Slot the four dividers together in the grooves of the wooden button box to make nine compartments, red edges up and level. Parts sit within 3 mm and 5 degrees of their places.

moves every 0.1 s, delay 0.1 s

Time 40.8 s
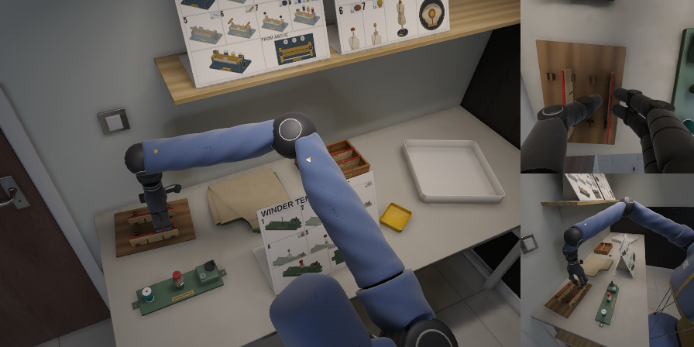C546 R417773459501600500529500404016t500480676i515518678m485518678e523661439

R485501492
R494500496
hold
hold
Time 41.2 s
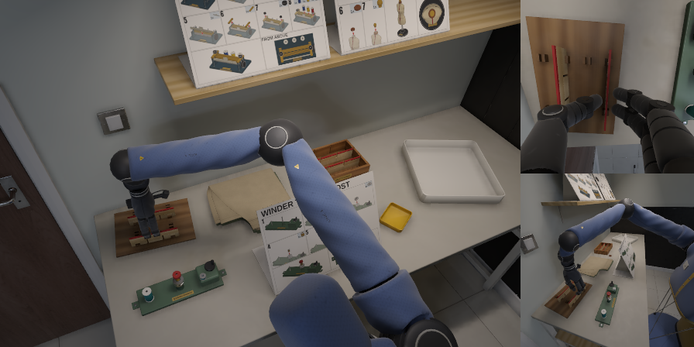C546 R410773455500600500528500404016t500480676i515518678m485518678e516663436

R500499499
hold
hold
R501500499
hold
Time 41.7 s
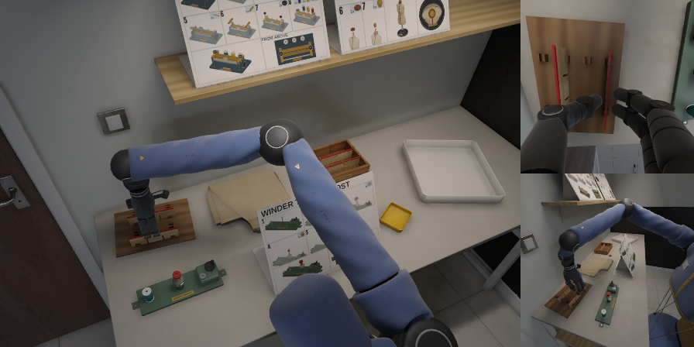C546 R410773455500600500528500404016t500480676i515518678m485518678e516663436

R500499499
hold
hold
R500503499
R500507499
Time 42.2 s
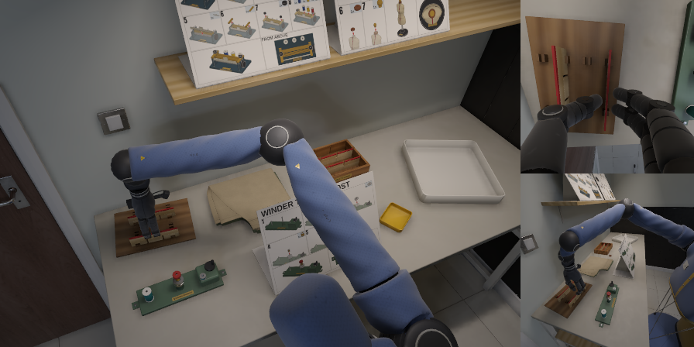C546 R410774455500600500528500404016t500480676i515518678m485518678e517663436

R500512499
R500513499
R500511499
R500507499
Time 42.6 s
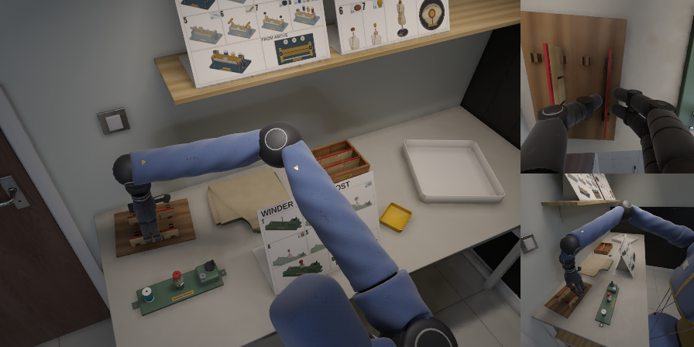C546 R410779455500600499528500404016t500480676i515518678m485518678e516666437

R500503499
hold
Rt500504500i500496500m500495500
Rt500505500i500495500m500494500
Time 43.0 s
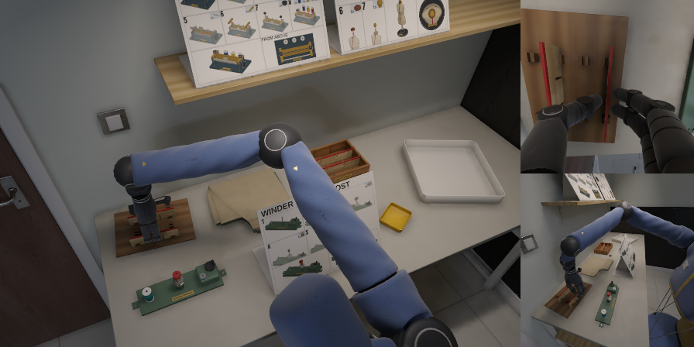C546 R410781455500600500528500404016t500480676i515518678m485518678e516667438

hold
Rt500505500i500495500m500494500
Rt500505500i500495500m500494500
Ri500495500m500494500
